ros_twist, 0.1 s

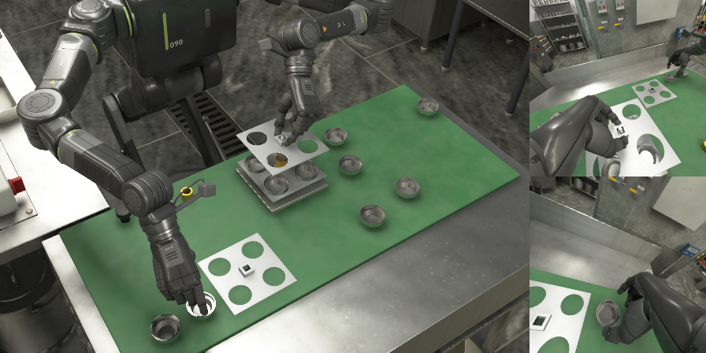R 702 -316 77, 6 20 -98, 96 -26 0, 44, tips 15 6 124, 15 87 126, 6 43 74, -10 40 66, -22 39 59. L 488 18 151, 0 -47 -88, -100 0 0, 10, tips 16 -30 125, 15 -64 126, 7 -45 63, -10 -43 56, -22 -42 51. Base. Camera 1326 -574 1079, -58 38 -72, 54 84 1

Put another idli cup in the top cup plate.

right_twist: {linear: {x: 0.000, y: 0.000, z: -0.101}, angular: {x: 0.00, y: 0.00, z: 0.00}}
right_gripper: {position: 0.044}
right_thumb: {thumb_x: 0.000, thumb_y: 0.000, thumb_z: 0.000}
right_index: {index_x: 0.000, index_y: 0.000, index_z: 0.000}
right_middle: {middle_x: 0.000, middle_y: 0.000, middle_z: 0.000}
right_ring: {ring_x: 0.000, ring_y: 0.000, ring_z: 0.000}
right_little: {little_x: 0.000, little_y: 0.000, little_z: 0.000}
left_twist: {linear: {x: 0.000, y: 0.000, z: -0.067}, angular: {x: 0.00, y: 0.00, z: 0.00}}
left_gripper: {position: 0.000}
left_thumb: {thumb_x: 0.012, thumb_y: 0.012, thumb_z: 0.011}
left_index: {index_x: -0.001, index_y: -0.009, index_z: 0.005}
left_middle: {middle_x: 0.000, middle_y: 0.000, middle_z: 0.000}
left_ring: {ring_x: 0.000, ring_y: 0.000, ring_z: 0.000}
left_little: {little_x: 0.000, little_y: 0.000, little_z: 0.000}
cmd_vel: {linear: {x: 0.000, y: 0.000}, angular: {z: 0.00}}
